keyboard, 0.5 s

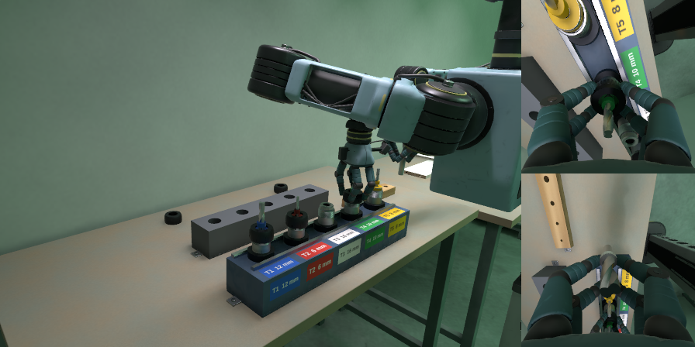R 405 285 1066, 0 100 0, 66 0 -75, 17, tips 19 -16 130, 19 17 131, -19 5 127, -19 -6 127. L 244 344 922, 0 100 0, 30 0 -95, 29, tips 19 22 130, 19 -22 130, -19 -21 130, -19 23 130. Base. Camera 490, 1 31 95, 100 -2 0

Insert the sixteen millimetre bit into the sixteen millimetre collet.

R> x15 L> e37 x15 index 1 0 0 middle 1 -1 0 ring 1 0 0
